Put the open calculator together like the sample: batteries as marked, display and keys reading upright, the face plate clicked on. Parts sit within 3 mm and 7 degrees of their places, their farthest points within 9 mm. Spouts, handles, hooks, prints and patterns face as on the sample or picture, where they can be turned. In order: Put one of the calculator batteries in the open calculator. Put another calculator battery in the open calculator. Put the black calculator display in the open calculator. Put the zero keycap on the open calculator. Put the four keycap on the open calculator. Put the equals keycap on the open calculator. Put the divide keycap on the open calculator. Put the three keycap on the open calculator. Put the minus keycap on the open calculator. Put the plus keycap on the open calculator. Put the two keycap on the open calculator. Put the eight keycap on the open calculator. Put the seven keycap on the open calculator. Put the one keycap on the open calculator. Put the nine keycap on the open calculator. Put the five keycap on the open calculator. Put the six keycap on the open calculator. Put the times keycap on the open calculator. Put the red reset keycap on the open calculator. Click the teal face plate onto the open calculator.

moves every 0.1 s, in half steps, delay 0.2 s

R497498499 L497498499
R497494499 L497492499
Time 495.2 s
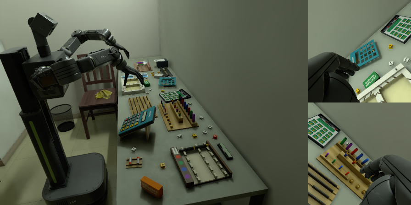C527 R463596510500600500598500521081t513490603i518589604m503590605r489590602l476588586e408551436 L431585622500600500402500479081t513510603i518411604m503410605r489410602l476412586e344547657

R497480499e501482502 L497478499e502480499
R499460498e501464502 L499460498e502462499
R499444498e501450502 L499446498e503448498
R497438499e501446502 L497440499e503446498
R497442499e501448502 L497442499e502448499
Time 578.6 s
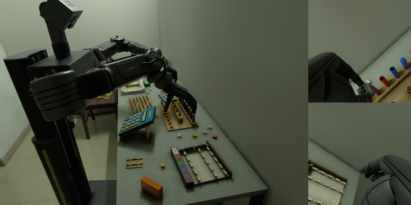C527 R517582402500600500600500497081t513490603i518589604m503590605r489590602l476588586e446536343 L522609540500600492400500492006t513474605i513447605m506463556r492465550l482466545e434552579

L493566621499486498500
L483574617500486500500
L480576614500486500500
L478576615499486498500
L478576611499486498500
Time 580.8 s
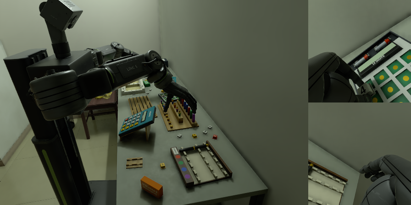C527 R517582402500600500600500497081t513490603i518589604m503590605r489590602l476588586e446536343 L518643591504599489405500469006t513473604i513447606m506463556r492465550l482466545e429563581

L487526494502506499500
L491524496t501496499i501505499
L495516499t500499500i500502500
L498510501t500501500i500499500
L498504501t500501500i500499500
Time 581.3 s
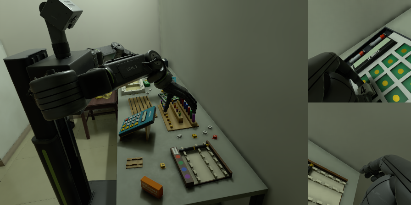C527 R517582402500600500600500497081t513490603i518589604m503590605r489590602l476588586e446536343 L516647590504599489404501471006t513473604i513446606m506463556r492465550l482466545e430564581

Lt500502500i500498500
Lt500502500i500497500
Lt500503500i500497500
Lt500502500i500497500
Li499497500
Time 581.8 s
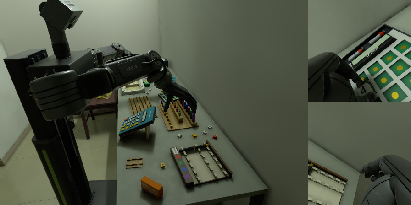C527 R517582402500600500600500497081t513490603i518589604m503590605r489590602l476588586e446536343 L516648591504599490404501472010t513476605i513444606m506463556r492465550l482466545e430564581

hold
hold
L494478501500494500500i500500499m500500501r500500501l500500501
L487462510503484501500t500503500i501499500m500500502r500500502l500501502
L473460525505472501500i501500500r500500503l500501503
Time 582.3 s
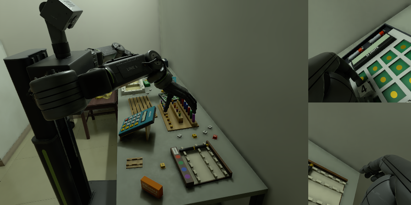C527 R517582402500600500600500497081t513490603i518589604m503590605r489590602l476588586e446536343 L516648591504599489404501471013t513477605i512441606m506463556r492465550l482466545e430564581

L460472542507462503500m499500504l501501503
L452484552507456503500m499501504l501501502
L450490553508454505500m500500502r500500502l500500501
L452494549508452505500m500500502l500500501
L458496543508452505500l500500501
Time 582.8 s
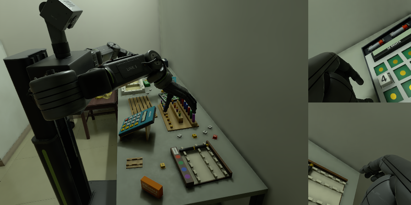C527 R517582402500600500600500497081t513490603i518589604m503590605r489590602l476588586e446536343 L509642599504600494415500447015t513480605i513441606m505463561r492465553l482467549e421563583

L470506532506452506500r500501501
L481516518506456506500m500500501
L491516508505470504500
L495510503504484502500
hold
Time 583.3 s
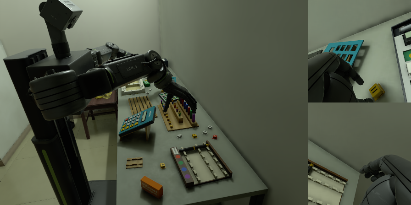C527 R517582402500600500600500497081t513490603i518589604m503590605r489590602l476588586e446536343 L503644606501600499437500423015t513480605i513441606m505463562r492466555l482467550e421563583

hold
hold
hold
L510512497
L521526497500502500500
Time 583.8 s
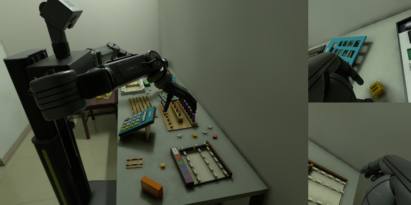C527 R517582402500600500600500497081t513490603i518589604m503590605r489590602l476588586e446536343 L503645606501600500438501421015t513480605i513441606m505463562r492466555l482467550e422563583

L520534495
L511530498t500497500i500504500
L502520499500500500500t500495500i500506500
L499510498i500506500
Lt499495500i500506500
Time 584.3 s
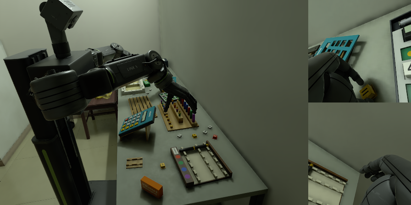C527 R517582403500600500600500497081t513490603i518589604m503590605r489590602l476588586e446536343 L506651606500600500438500422012t513478605i513444606m505463562r492466555l482467550e428565582

Lt499496500i500506500
Lt500499499i500503499
Lt501495498i501507497m500500499r500500499
Lt501494498m500500497r500500498l501500498
L497498499t501492498i501506498
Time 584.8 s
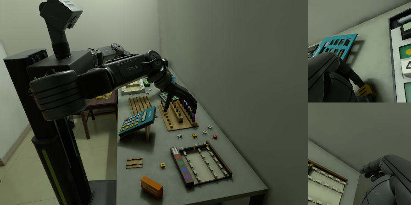C527 R517582402500600500600500497081t513490603i518589604m503590605r489590602l476588586e446536343 L506651606500600500438500422007t513476604i513449605m505463562r492466555l482467550e429565581

Lm500500497r500500498
Lt501493499m500500497r500500498l500500498
L497498499r500500498
hold
hold
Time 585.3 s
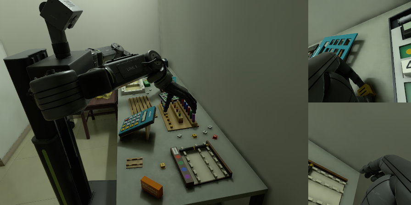C527 R517582402500600500600500497081t513490603i518589604m503590605r489590602l476588586e446536343 L506651606500600500438500422006t513475605i513449605m505463557r492466552l482467547e428565581

L497472490499506498500m500500498r500499499l500499499
L498448478499514498500
L502432448498526497500
L503434419495536496500
L508450393494542494500
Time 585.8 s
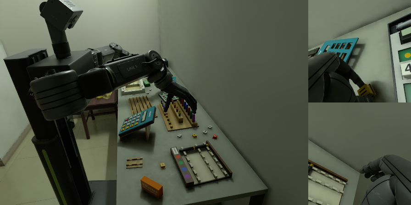C527 R517582403500600500600500497081t513490603i518589604m503590605r489590602l476588586e446536343 L506645603501600499433500426006t513475605i513449605m505463555r492465550l482466546e424563583

L508472381492544495500
L509490378492544495500
L509502385491544496500
L508514407491544496500
L505524430491542496500
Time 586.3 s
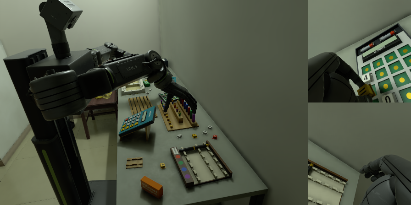C527 R517582402500600500600500497081t513490603i518589604m503590605r489590602l476588586e446536343 L508639577504600494412500453006t513475605i513449605m505463555r492465550l482466546e419563584

L502522460493530497500
hold
L497504495
hold
hold
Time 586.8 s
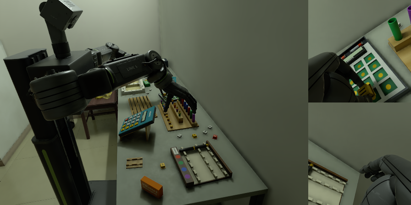C527 R517582402500600500600500497081t513490603i518589604m503590605r489590602l476588586e446536343 L509643570504599490405500468006t513475605i513449605m505463555r492465550l482466546e420563584

hold
hold
L499498498
L501500497
hold
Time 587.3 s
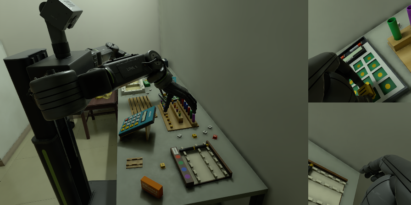C527 R517582402500600500600500497081t513490603i518589604m503590605r489590602l476588586e446536343 L509643571504599489405500468006t513475605i513449605m505463555r492465550l482466546e420563584

hold
hold
L500508500500504500500
L501518502500506500500
L501524502500506500500
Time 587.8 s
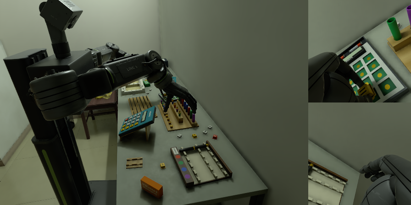C527 R517582402500600500600500497081t513490603i518589604m503590605r489590602l476588586e446536343 L509644570503599489405500469006t513475605i513449605m505463555r492465550l482466546e421563583

L500522500t500495498i501504499r500500499
L498516501t500498500i500501500
L497510502t500501500i500499500r500500501
Lt500502500i500499500r500500501
Lt500502500i500498500
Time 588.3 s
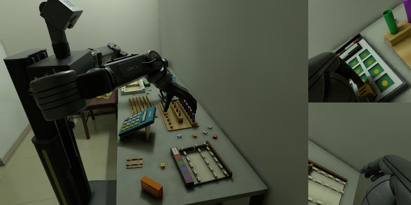C527 R517582402500600500600500497081t513490603i518589604m503590605r489590602l476588586e446536343 L509648571503599489404500471008t513476605i513448606m505463555r492466550l482466546e423564583

Lt500502500i500498500
Lt500503500
hold
Li500499500
L498494497
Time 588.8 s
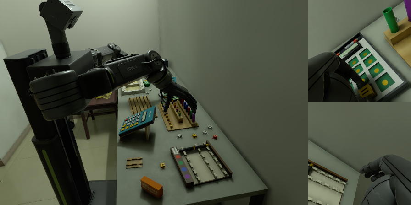C527 R517582402500600500600500497081t513490603i518589604m503590605r489590602l476588586e446536343 L509648571503599489404500471012t513479605i513445605m505463555r492466551l482466546e423564583

L501472486500508500500
L502444468502516499500t500502500i499497500m500500501l500500501
L507422438503528501500t500503500i499496500m500500504r500500502
L509414409504536500500t500502500r500501503l500500502
L513420385505542501500i500498500m500500504r500501504l500500502
Re501498502 L515430372504544500500m500501503r500500502e535482493
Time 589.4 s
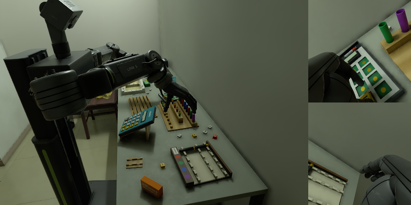C527 R517582403500600500600500497081t513490603i518589604m503590605r489590602l476588586e446536343 L510637563502600490401500484017t513481605i512441605m505463558r492466552l482466547e421563584

L514450364503544501500r500500502l500500501
L514468359503544501500m500500502l501501502
L515484356503544501500
L515492354504544500500l500500501
L515496354503544498500l500500501
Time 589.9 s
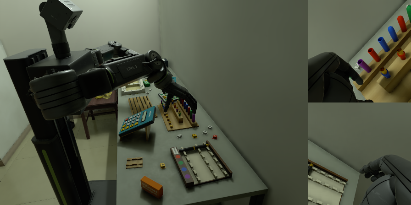C527 R517582402500600500600500497081t513490603i518589604m503590605r489590602l476588586e446536343 L513627537499600493401500513017t513482605i513440606m505464562r492466555l482467549e431560581

L515500354503544498500e596494450
L515502354503544498500e598492442
Re504508500 L515504354503544498500e599492432
L514506359503544498500e595498425
L512512367502544496500e588500420
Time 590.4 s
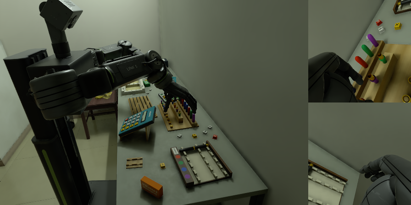C527 R517582402500600500600500497081t513490603i518589604m503590605r489590602l476588586e446536343 L517627507498600497410500544017t513482605i513440606m505463562r492466556l482467550e452558570

L509520390502544496500
L507526417501542497500
L505520453501530497500
L501512478
hold
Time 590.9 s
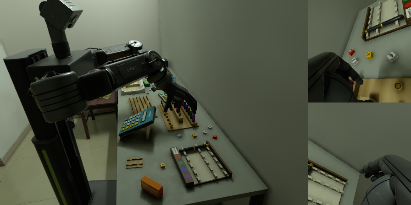C527 R517582402500600500600500497081t513490603i518589604m503590605r489590602l476588586e446537343 L520631482499600500428499570017t513482605i513440606m505463562r492466556l482467550e466559556

hold
hold
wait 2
L498498504
hold
hold
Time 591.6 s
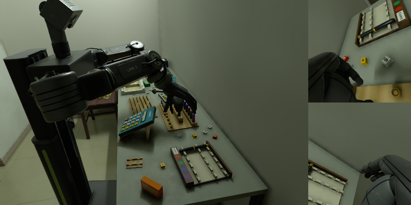C527 R517582402500600500600500497081t513490603i518589604m503590605r489590602l476588586e446537343 L520632481500600500431500573017t513482605i513440606m505463562r492466556l482467550e466559555

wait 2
Rm500499500
Ri498500500m500487500r500493501l500499501
Ri497500500m500460488r500468497l501483506
Ri496500500m501453471r501447476l505456499
Ri497500500m502464460r502454458l506447476
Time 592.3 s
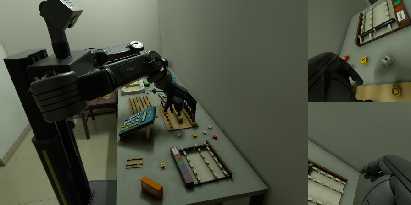C527 R517582402500600500600500497079t513490603i516589604m503573604r489579603l477584588e446537343 L520632481500600500431500573017t513482605i513440606m505463562r492466556l482467550e466559556

Rm502484469r501476461l504464460
Ri499500500r500496477l501488466
Rm500499495r500500494l500501485
Rr501500498l501500497
R494512501500498500500t500505501i500495501m500500499r501500497l501500498 L494492513500496500500
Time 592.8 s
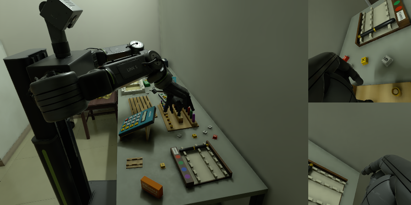C527 R517582402500600500600500497061t513489603i513589604m505537563r491534559l482533552e446537343 L520632481500600500431500573017t513482605i513440606m505463562r492466556l482467550e466559556

R485536502500494500500t500511501i500489501 L489478537500490500500
R474568504500490500500t500512501i500489501 L482462564500486500500
R464592505500490500500t500513500i500488500r500500499 L475448587500482500500
R459608506500488500500t500512500i500487500e497544488 L471440603500480500500
R457616507500488500500t500512500i500487500e497544488 L469434609500480500500
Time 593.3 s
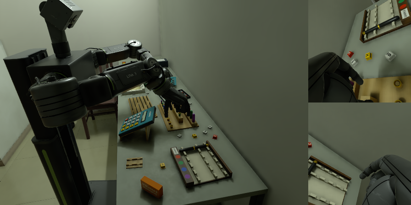C527 R514592403500600500600500502042t513502605i513576605m505537563r492534556l482533550e445541341 L518627490500600500426500568017t513482605i513440606m505463562r492466556l482467550e460557563

R457620507500488500500t500513500i500488500e501548490 L470432613500480500500
R456620505500488500500t500503500i500497500e503550493 L470432613501480502500
R455620506502488499500t501514497i501486497m500500498r500500498l500500499e500552493 L470434613501480502500
R455620506502488499500t500499500i500497500m499500500r500500499l499500500e502556496 L469434612501482502500
R457616507502488499500t500503500m500500501l499500500e504556500 L470436606500482500500
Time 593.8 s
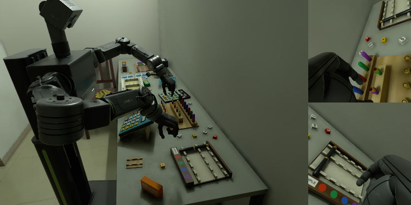C527 R505617404500600500599500510019t513517604i513561605m505537562r492534556l482533550e445551339 L512613514501600500417500556017t513482605i513440606m505463562r492466556l482467550e439554577

R459610506500490500500t500508499i500493499m500500501l500500499e509554504 L472440598500480500500e441510519
R465600504500488500500t502523493i503478492m500500497r500500498l501500498e509550507 L478454576501484502500
R474586504500488500500t500502500i500498500m500500499r500500501l501500500e508540505 L487472545501490502500
R484566500500490500500t499492502i498510502m500500501
Ri498515504m500500502
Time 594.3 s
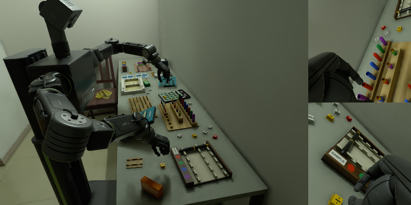C527 R498640405500600500598500519000t514533601i515544601m505536560r492534554l482533549e446562339 L507602532500600500411500545017t513482605i513440606m505463562r492466556l482467550e423556583

hold
R497502499
hold
hold
hold
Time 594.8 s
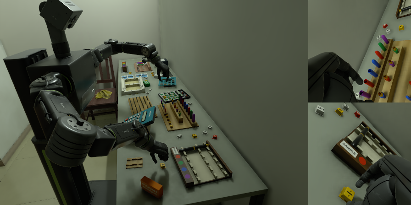C527 R497645405500600500598500521015t512520604i513559605m505536562r492534556l482533550e446564340 L507602533500600500411500545017t513482605i513440606m505463562r492466556l482467550e423557583

hold
hold
L499498498
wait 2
R504512500
R510526501
R510532501500502500500
R507528500t500504500i499498500
R502520499t500506500i499496500
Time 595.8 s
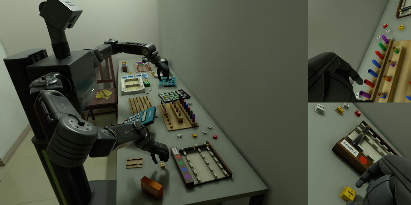C527 R498648405500600500598500521015t512520604i513559605m505536562r492534556l482533550e448566341 L507602533500600500411500545017t513482605i513440606m505463562r492466556l482467550e423556583

R499512498t500506500i500496500
Rt500505500i500495500
Rt500504500i500495500
Rt500504500i500495500
Rt500503499i500497499r500500499
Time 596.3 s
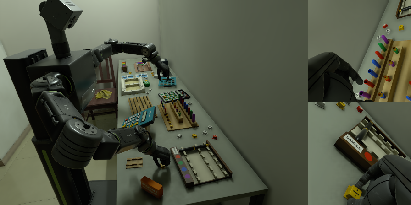C527 R499651405500600500598500520007t513526605i513555605m505536562r492534556l482533550e448568342 L507602533500600500411500545017t513482605i513440606m505463562r492466556l482467550e423556583

Rt501506498i501495498m500500498r500500498l500500498
Rm500500497r500500497
Rt501508498i501493498
Rm500500497r500500498l500500498
R497498499m500500497r500500498
hold
R497498499t500507498m500500498r500501498l500501499
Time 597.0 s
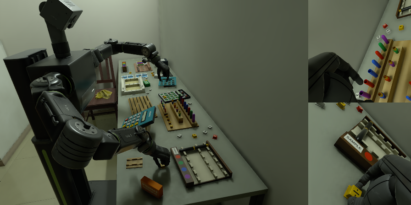C527 R499651405500600500598500520005t513527604i513553605m505537558r492534552l482533547e448568342 L507602533500600500411500545017t513482605i513440606m505463562r492466556l482467550e423556583

hold
hold
R504472500500502500500
R513444499500504500500
R534416498500508500500e503454498
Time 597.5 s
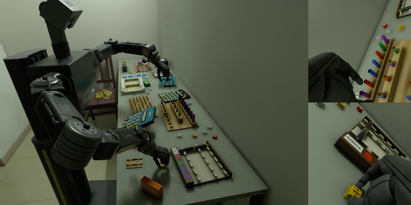C527 R499650405500600500598500520005t512527604i513554605m505537556r492535550l482534546e448568341 L507602533500600500411500545017t513482605i513440606m505463562r492466556l482467550e423556583

R556402497500512500500e515444505
R571396498500516500500e520438514
R578394498500516500500e523440519
R572402499500516500500e521448520
R563414497499514498500e519456521 Le502492499
